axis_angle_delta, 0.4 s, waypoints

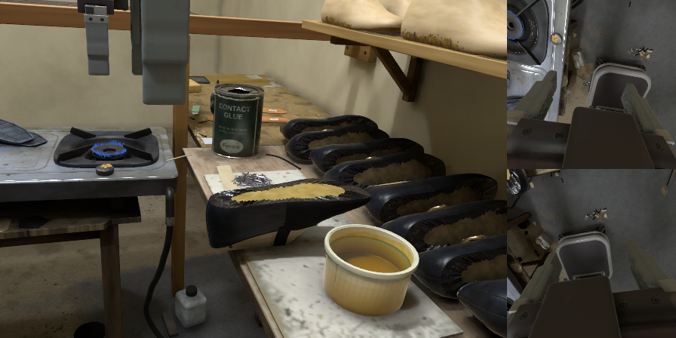R 445 -121 813, 0 0 -100, 0 -100 0, 94. L 401 262 757, 0 0 -100, 0 -100 0, 94. Camera 405 -473 878, 32 87 -38, 95 -31 8

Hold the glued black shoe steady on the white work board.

right position: 0.0 0.0 -5.2
left position: 0.0 0.0 -5.2
